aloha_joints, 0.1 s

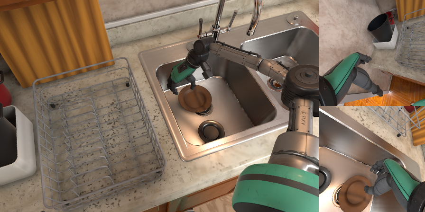R joints -45 85 38 78 112 -63 -58, 378 -569 120, -20 -11 -97, 80 55 -23, 51, tips 15 15 125, 21 80 126, 4 81 125, -12 80 122, -27 79 109. L joints 121 42 -77 114 83 -98 70, 441 105 453, 0 0 -100, -100 0 0, 96, tips 15 12 123, 21 -106 124, 4 -106 125, -13 -107 122, -28 -104 102. Torso joints 240. Camera 220 -19 914, 23 -47 -85, -90 -43 -1
[2.115, 0.741, -1.339, 1.987, 1.448, -1.719, 1.215, 1.00, 0.015, 0.012, 0.123, 0.021, -0.106, 0.124, 0.004, -0.106, 0.125, -0.013, -0.107, 0.122, -0.028, -0.104, 0.102, -0.785, 1.475, 0.668, 1.353, 1.951, -1.098, -1.013, 0.53, 0.015, 0.015, 0.125, 0.021, 0.080, 0.126, 0.004, 0.081, 0.125, -0.012, 0.080, 0.122, -0.027, 0.079, 0.109, 0.240]

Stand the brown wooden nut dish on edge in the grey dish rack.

[2.115, 0.741, -1.339, 1.987, 1.448, -1.718, 1.215, 1.00, 0.015, 0.012, 0.123, 0.021, -0.106, 0.124, 0.004, -0.106, 0.125, -0.013, -0.107, 0.122, -0.028, -0.104, 0.102, -0.829, 1.589, 0.485, 1.304, 2.148, -0.935, -1.162, 0.47, 0.015, 0.018, 0.125, 0.021, 0.075, 0.126, 0.004, 0.076, 0.125, -0.012, 0.075, 0.122, -0.027, 0.076, 0.109, 0.240]
